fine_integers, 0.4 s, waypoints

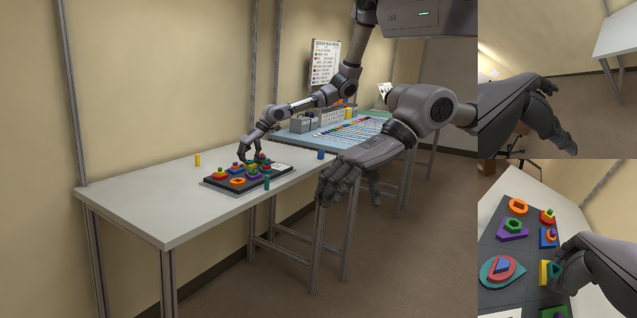R 412 -416 904, -1 1 -100, 100 5 -1, 29, tips 15 23 124, 22 68 125, 5 67 125, -12 42 56, -28 40 51. L 493 357 1074, 12 3 -99, -98 18 -11, 96, tips 15 12 123, 26 -105 124, 5 -106 125, -16 -106 122, -40 -102 103. Base. Camera 885 846 1340, -30 -90 -31, -95 31 2
41186,-41604,90433,-21610,-22607,-100,2907,1478,2345,12447,2231,6759,12536,500,6746,12524,-1171,4211,5569,-2764,3969,5096,49276,35717,107393,-19355,23290,-820,9600,1502,1199,12308,2592,-10543,12444,500,-10619,12530,-1612,-10640,12166,-3972,-10203,10318,0,0,0

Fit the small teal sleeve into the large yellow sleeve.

41079,-41723,91004,-21706,-22507,-91,4325,1482,1749,12396,2340,7553,12542,500,7539,12531,-1169,4088,6065,-2764,3769,5596,49275,35720,107407,-19354,23290,-820,9600,1500,1195,12309,2592,-10540,12445,500,-10616,12531,-1612,-10641,12165,-3972,-10201,10319,1,-6,0
